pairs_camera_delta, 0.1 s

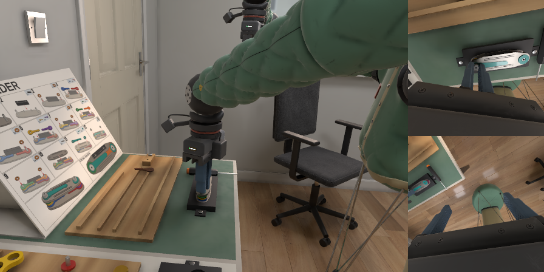R 139 -217 893, -4 95 32, 34 -29 89, 110. L -2 111 665, -4 95 32, 45 -27 85, 10. Base. Camera 1190, 4 -95 -32

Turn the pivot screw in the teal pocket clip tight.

R: position x=+0 y=+0 z=+0 | L: position x=+0 y=+1 z=+0 rotation rx=-0.8 ry=+20.4 rz=+6.9 grip=-10 | base forward=+0 left=+0 turn_left=+0.0
